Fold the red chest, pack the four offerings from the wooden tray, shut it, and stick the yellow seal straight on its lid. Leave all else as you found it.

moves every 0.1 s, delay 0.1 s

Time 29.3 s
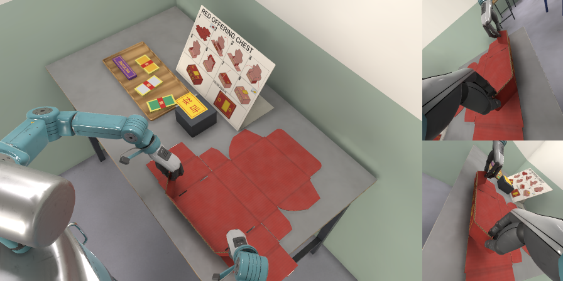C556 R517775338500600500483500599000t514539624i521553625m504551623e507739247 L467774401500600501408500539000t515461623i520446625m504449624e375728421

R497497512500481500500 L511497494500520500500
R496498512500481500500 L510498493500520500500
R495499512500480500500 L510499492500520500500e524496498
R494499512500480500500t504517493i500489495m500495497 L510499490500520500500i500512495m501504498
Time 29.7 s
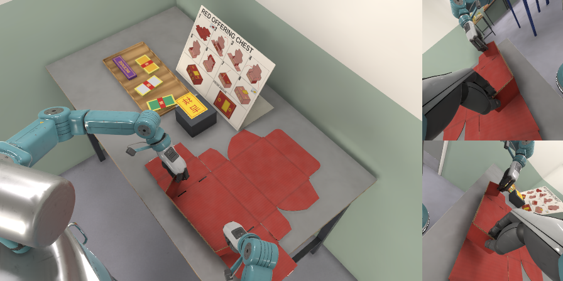C556 R516773343500600500456500590000t514539624i520552625m505552624e510738256 L472773399500600501423500564000t515461623i520447625m504449624e384728420

R493499512500480500500 L509499490500519500500
R492499512500481500500 L508500489500519501500
R489500511500481500500 L507501488500520501500
R488501510500480500500 L506502486500520500500
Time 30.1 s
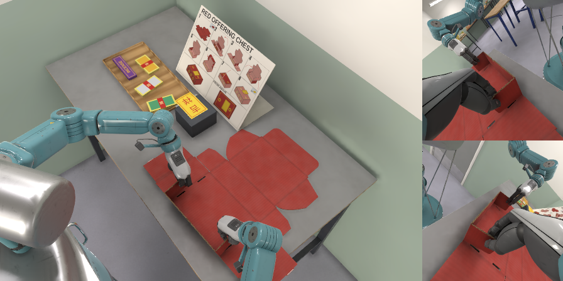C556 R513773348500600500432500573000t515539623i522551625m504553624e511736266 L476773395500600501444499583000t515461623i520448625m505449624e395727419

R488502510500480500500 L506502485500519500500i500510496m500506497
R487502510500481500500 L505503485500519500500
R487503508500481500500t504516494i498490496m500493496 L503503485500520500500
R486504505500481500500 L501504485500520500500t504484494i499508496m500509495
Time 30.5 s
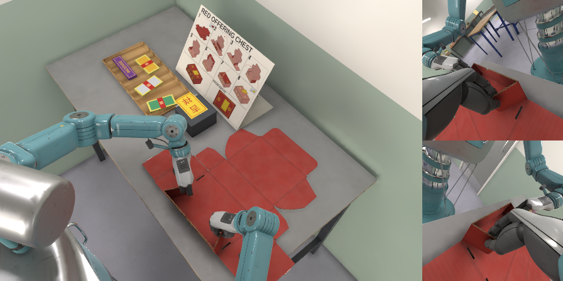C556 R508774352500600500414500550000t515540623i522551624m504554624e510734276 L479774389500600501471499596000t514461623i522449624m505447625e404727415

R485505503500481500500 L499504485500519501500
R484505503500480500500 L499505484500519501500
R483506502500480500500i499492497m501491496 L497506483500519500500t505483494i499506497
R482507500500482500500 L496506483500518500500
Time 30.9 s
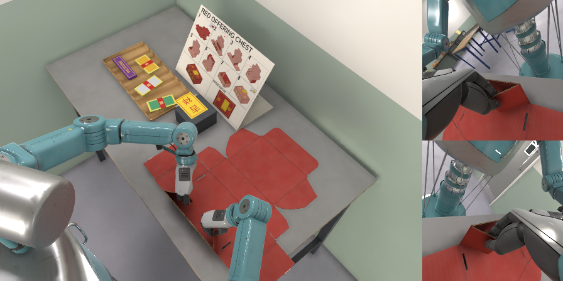C556 R502776353500600500403500523000t514539624i521550624m504554624e509733284 L478776383499600501499499600000t514462624i522450624m505446625e412726411

R487504500500489500500 L497504488499511499500
Rt506518494i499494497m500489494 L500501494499504499500i499504499m500511494
hold
hold
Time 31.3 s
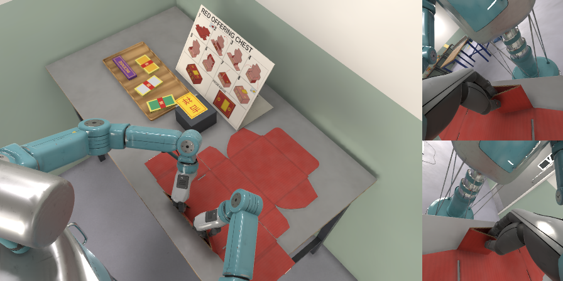C556 R498777352500600499400500506000t514538624i521549624m504555625e507733287 L476777379500600501517499599000t514462624i521451624m505446625e415727408

hold
R503500503501509500500t505514495i500497498m501493496 L504499503500491500500t504487496i500503499m500508496
R510498503501517500500t501504499i500499500m501498499 L506497509500483500500t501496499i500501500m500502499
R514496502500520500500t500499500i500501500m500501500 L506495513500479499500t500501500i500499500m500499500
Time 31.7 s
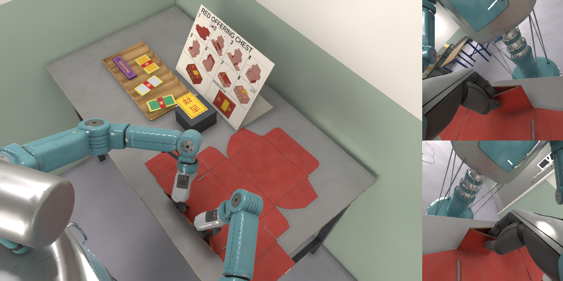C556 R498777352500600500400500510000t513537624i521549624m503554625e508733286 L477777379499600501514499599000t514463624i521451624m505446625e415727409

R515495500500521500500 L505494515500479499500t501500500m500500499e484498512
R516495498500521500500t500499500m500501500 L502494517500479499500t501500500m500499500
R516496494500521500500t500501500 L500495517500479500500m500501500
R516497492500520500500t500497500i500503500m500504500 L497497517500480500500t500503499i500497499m500496500
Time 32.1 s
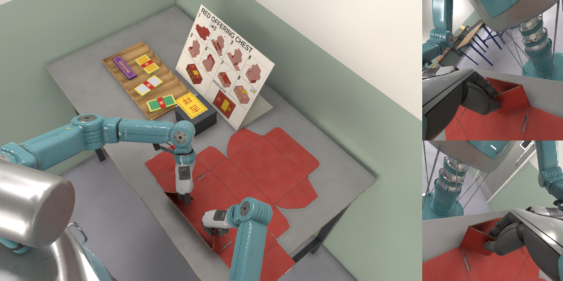C556 R504775353500600500407500538003t513535624i521551624m503555625e509734280 L479775385500600501485499599003t514465624i521449624m505445625e408726413

R515497490501520500500t501498500i500506500m500503500 L494497517500481500500t500502499i500495500m500497500
R515497489501520500500t501492499i500514500m500508500 L493497518500480500500t500508499i500487500m500491500
R514495489500519500500t501498500i500506501m500502500 L494495517500481500500t501503500i500493501m500496500
R512483491500516500500t501494500i500508501m501506500 L495483513500483499500t501507501i500490501m499493500
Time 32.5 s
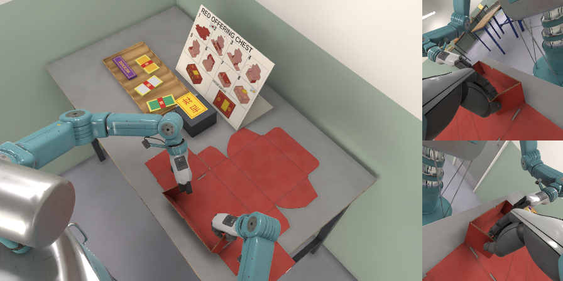C556 R511774349500600500422500563011t514532624i521557624m503560625e511735270 L476773393499600501457499590011t514468624i521443624m505441625e399727417

R510470494500514500500t501497500e508489486 L497470511500486499500t501503501i500495501
R515469499503514501500t501493500i500508500m501508500 L502469515498487497500t500506501i500492501m499493500
R524478503506514503500t500499500i500503500m500502500 L509478522496486495500t500501500i500497500m500498500
R532493507508515504500t500496500i500505500m500505500 L515493529494485493500t500504500i500495500m500496500
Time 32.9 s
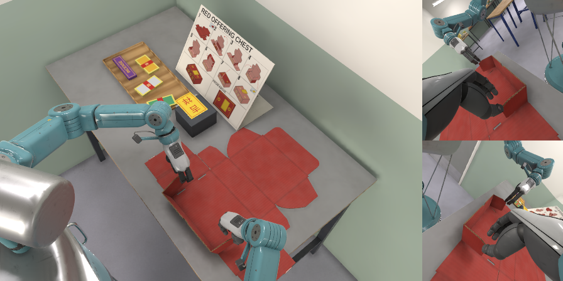C556 R516763347500600502438499579024t515527624i521565625m504566625e513732264 L476763398502600500438501578025t515474625i521434625m504433625e392724421

R537504509510515503500t500498500m500503500 L518504533494485491500t500501500i500499500m500499500
R538509509511516503500t500497500i500504500m500504500 L519509535494484491500t500503500i500497500m500496500
R539509509511516503500t500498500 L519509535494484491500m500498500e498506498
R539510509511516503500t500498500i500502500m500502500 L520509535494484490500t500503500i500497500m500497500
